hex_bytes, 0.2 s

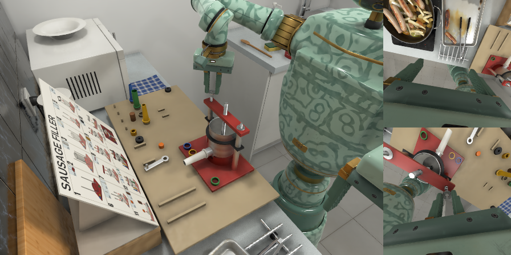R 61 434 658, 0 100 0, -97 0 25, 21. L 226 318 138, 0 100 0, -48 0 87, 110. Base. Camera 730, -1 67 74, 100 1 0

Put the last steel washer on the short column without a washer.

83180281C800800800FF3800800800800800800000800800800
